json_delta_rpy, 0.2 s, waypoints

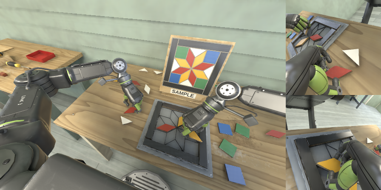R 344 -103 24, -9 -7 -99, -63 77 0, 19, tips 17 23 107, 17 69 108, 7 45 63, -10 42 56, -22 42 51. L 386 189 17, -11 5 -99, 39 92 0, 26, tips 16 -18 106, 16 -76 108, 6 -43 74, -10 -40 66, -21 -39 59. Base. Camera 99 28 475, 64 23 -73, 33 -94 0

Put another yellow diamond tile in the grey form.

{"right": {"position": {"x": -0.2, "y": 12.0, "z": -1.9}, "rotation": {"roll": 0.1, "pitch": -0.2, "yaw": 5.0}, "grip": 0.04, "thumb": {"thumb_x": 0.4, "thumb_y": 4.6, "thumb_z": -1.5}, "index": {"index_x": 0.9, "index_y": -6.3, "index_z": -2.3}, "middle": {"middle_x": 0.0, "middle_y": 0.0, "middle_z": -0.1}, "ring": {"ring_x": 0.4, "ring_y": -1.2, "ring_z": 1.4}, "little": {"little_x": 0.3, "little_y": 0.0, "little_z": -0.2}}, "left": {"position": {"x": 0.2, "y": -0.9, "z": -0.1}, "rotation": {"roll": 0.0, "pitch": -0.1, "yaw": 0.9}, "grip": 0.26, "thumb": {"thumb_x": -0.1, "thumb_y": 0.2, "thumb_z": 0.0}, "index": {"index_x": 0.0, "index_y": 0.9, "index_z": -0.1}, "middle": {"middle_x": 0.0, "middle_y": -0.6, "middle_z": 0.0}, "ring": {"ring_x": -0.5, "ring_y": 0.3, "ring_z": -0.9}, "little": {"little_x": -0.5, "little_y": 0.2, "little_z": -0.3}}, "base": {"forward": 0.2, "left": -0.2, "turn_left": 0.0}}
